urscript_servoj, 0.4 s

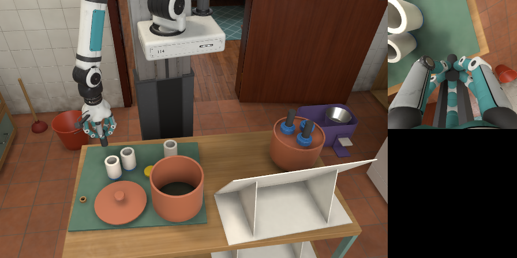R joints 49 36 122 1 22 131, 341 -324 110, 0 0 -100, -100 1 0, 18, tips 0 -17 145, 17 -6 145, 10 14 146, -10 14 145, -16 -5 145. Torso joints 855. Base. Camera 1264 -246 922, -71 21 -67, 28 96 1
servoj([0.8576, 0.6340, 2.1256, 0.0104, 0.3826, 2.2814])
rq_move(225)
set_thumb([0.000, -0.017, 0.145])
set_index([0.017, -0.006, 0.145])
set_middle([0.010, 0.014, 0.146])
set_ring([-0.010, 0.014, 0.145])
set_little([-0.016, -0.005, 0.145])
set_torso([0.855])
set_base([0.000, 0.000, 0.0000])

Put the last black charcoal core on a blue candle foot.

servoj([0.6489, 0.4938, 2.2811, 0.0005, 0.3674, 2.2947])
rq_move(215)
set_thumb([0.000, 0.012, 0.122])
set_index([-0.022, 0.007, 0.109])
set_middle([-0.015, -0.021, 0.107])
set_ring([0.015, -0.019, 0.108])
set_little([0.022, 0.007, 0.110])
set_base([0.000, 0.000, -0.0001])
